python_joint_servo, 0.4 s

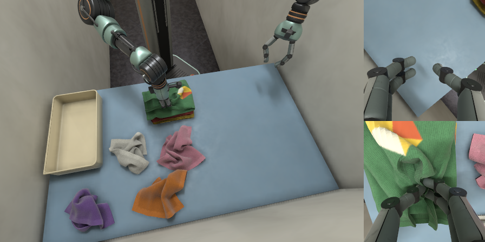R joints 0 38 88 44 -85 35, 428 -444 79, 6 9 -99, 80 -60 -1, 0, tips 0 -6 146, 12 6 148, -12 7 147. L joints 56 -18 31 12 -74 21, 678 -54 207, 14 -42 -90, -98 -17 -8, 29, tips 0 23 145, 12 -22 147, -12 -22 147. Torso joints 810. Base. Camera 743 -688 760, -27 30 -92, 74 67 0
right.servo_j([-0.008, 0.672, 1.532, 0.763, -1.475, 0.617])
right.gripper.move(0.000)
right.move_thumb(0.000, -0.006, 0.146)
right.move_index(0.012, 0.006, 0.148)
right.move_middle(-0.012, 0.007, 0.147)
left.servo_j([0.980, -0.322, 0.545, 0.211, -1.294, 0.372])
left.gripper.move(0.029)
left.move_thumb(0.000, 0.023, 0.145)
left.move_index(0.012, -0.022, 0.147)
left.move_middle(-0.012, -0.022, 0.147)
torso.move(0.810)
base.move(0.000, 0.000, 0.000)

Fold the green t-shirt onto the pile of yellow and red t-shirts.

right.servo_j([-0.024, 0.749, 1.522, 0.873, -1.432, 0.601])
right.move_thumb(0.000, 0.026, 0.124)
right.move_index(0.012, -0.020, 0.132)
right.move_middle(-0.012, -0.018, 0.133)
left.gripper.move(0.028)
left.move_index(0.012, -0.023, 0.147)
left.move_middle(-0.012, -0.023, 0.147)
